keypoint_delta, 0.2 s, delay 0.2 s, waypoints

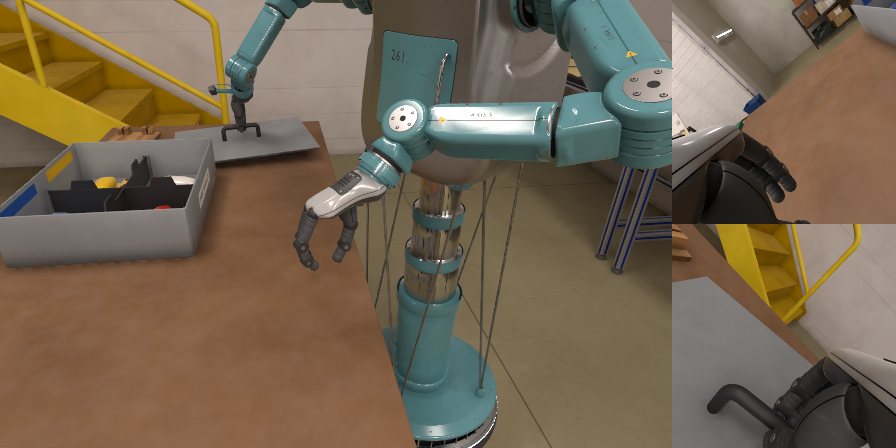R -304 445 1462, 0 100 1, -21 -1 98, 2, tips 15 38 123, 21 55 126, 4 56 125. L -17 377 592, -12 99 -7, 87 14 47, 30, tips 15 -24 124, 21 -69 125, 4 -69 125. Base. Camera 510, 0 48 88, 100 0 0

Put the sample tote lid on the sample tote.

R501490501498500503501500494t505531484i499476488m500489495 L501500499502500504495499499t500500500i500500500m500499500 B500500500
